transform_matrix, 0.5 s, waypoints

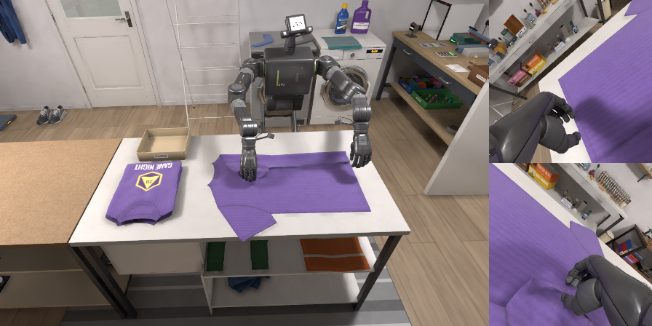R 743 -244 29, -6 -1 -100, 100 0 -6, 19, tips 15 29 124, 21 64 125, 4 64 125, -12 64 121, -28 66 109. L 721 221 80, -14 1 -99, -99 0 14, 26, tips 15 -26 125, 21 -68 125, 4 -68 125, -13 -68 122, -28 -70 109. Base. Camera 1691 -270 925, -76 -1 -65, 1 100 -3
right matrix: -0.001 0.998 -0.062 0.743 1.000 0.000 -0.008 -0.244 -0.008 -0.062 -0.998 0.029; gripper: 0.019; thumb: 0.015 0.029 0.124; index: 0.021 0.064 0.125; middle: 0.004 0.064 0.125; ring: -0.012 0.064 0.121; little: -0.028 0.066 0.109
left matrix: -0.002 -0.991 -0.136 0.721 -1.000 0.001 0.006 0.221 -0.006 0.136 -0.991 0.080; gripper: 0.026; thumb: 0.015 -0.026 0.125; index: 0.021 -0.068 0.125; middle: 0.004 -0.068 0.125; ring: -0.013 -0.068 0.122; little: -0.028 -0.070 0.109
base: 0.000 0.000 0.000

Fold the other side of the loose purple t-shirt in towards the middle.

right matrix: 0.004 0.950 0.313 0.801 1.000 -0.003 -0.004 -0.256 -0.002 0.313 -0.950 0.081; gripper: 0.026; thumb: 0.015 0.027 0.124; index: 0.021 0.066 0.125; middle: 0.004 0.066 0.125; ring: -0.012 0.067 0.121; little: -0.028 0.069 0.109
left matrix: 0.001 -0.995 0.099 0.739 -1.000 0.000 0.006 0.216 -0.006 -0.099 -0.995 0.079; index: 0.021 -0.067 0.125; little: -0.028 -0.071 0.109
